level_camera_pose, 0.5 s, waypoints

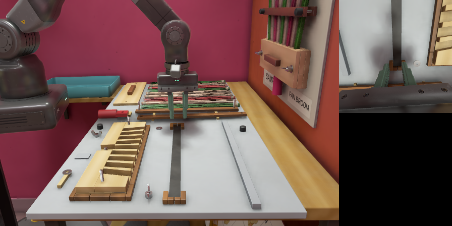R 15 284 773, 0 100 0, -100 0 -3, 27. Base. Camera 349, -1 34 94, 100 4 0
R504571443500600500400500497027 B500500500

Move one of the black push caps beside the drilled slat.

R546572437500600500400500497027
